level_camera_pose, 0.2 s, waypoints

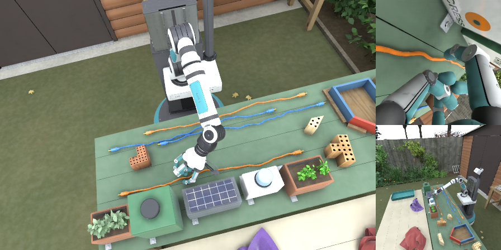R -120 994 293, -55 72 -42, -82 -56 11, 41, tips 0 30 96, 27 -9 146, 16 22 108, -17 24 147, 16 4 113. Base. Camera 1028, -9 88 47, 100 10 0
R470749323445572458418444511041t500500500i500500500m500500500r500500500l500500500 B500500500

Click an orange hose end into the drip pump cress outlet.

R470753323445572458418444511040t500498504i499500500m500501500l503502494
